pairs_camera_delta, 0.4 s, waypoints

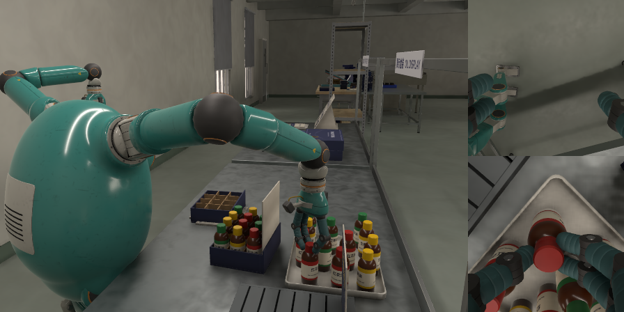R 192 223 962, 2 97 23, -52 -19 83, 16, tips 0 -17 145, 12 17 146, -12 16 146. L -582 -120 1650, 1 97 24, 59 -20 78, 90, tips 0 54 146, 12 -53 147, -12 -53 147. Base. Camera 558, -2 -97 -24

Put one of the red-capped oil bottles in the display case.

R: position x=+0 y=-41 z=-10 grip=-15 thumb thumb_x=+0 thumb_y=+11 thumb_z=-5 index index_x=+0 index_y=-8 index_z=-3 middle middle_x=+0 middle_y=-9 middle_z=-3 | L: position x=+0 y=+0 z=+0 | base forward=+0 left=+0 turn_left=+0.0
